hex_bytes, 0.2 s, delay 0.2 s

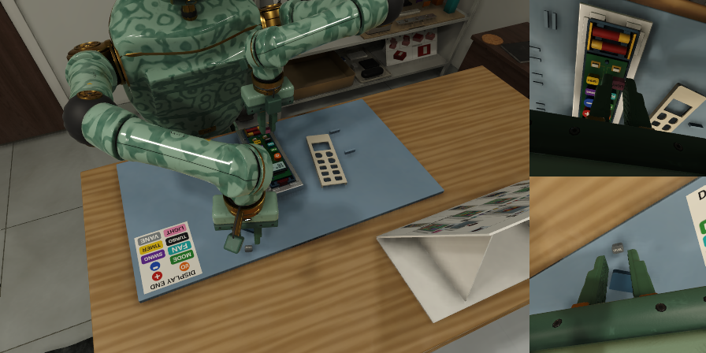R -31 603 331, 0 100 0, -100 0 -7, 25. L 9 582 627, 1 100 -1, 93 0 37, 15. Base. Camera 1468, 0 78 63, 100 0 0

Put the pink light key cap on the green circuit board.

800800800800800800C4A8027F3837800800800F46800800800
